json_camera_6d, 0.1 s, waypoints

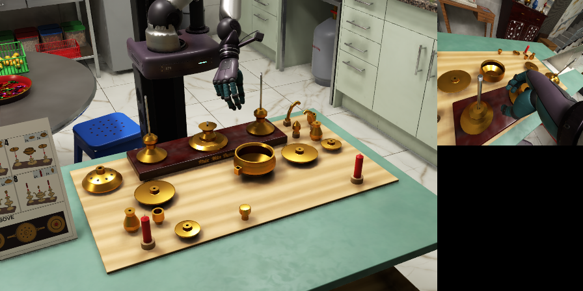R 62 -130 1547, 28 91 29, -37 38 -85, 37, tips 15 20 125, 24 72 125, 6 73 125, -10 40 66, -22 40 59. Base. Camera 809, -3 -86 -50
{"arm": {"position": [0.062, -0.130, 1.547], "rotation": [0.887, -0.129, -0.443, -0.367, 0.384, -0.847], "gripper": 0.037, "thumb": [0.015, 0.020, 0.125], "index": [0.024, 0.072, 0.125], "middle": [0.006, 0.073, 0.125], "ring": [-0.010, 0.040, 0.066], "little": [-0.022, 0.040, 0.059]}, "base": [0.000, 0.000, 0.000]}

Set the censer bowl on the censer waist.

{"arm": {"position": [0.052, -0.115, 1.528], "rotation": [0.930, -0.154, -0.335, -0.257, 0.381, -0.888], "gripper": 0.031, "thumb": [0.015, 0.023, 0.125], "index": [0.024, 0.069, 0.125], "middle": [0.006, 0.069, 0.125], "ring": [-0.010, 0.040, 0.066], "little": [-0.022, 0.039, 0.059]}, "base": [0.000, 0.000, 0.000]}
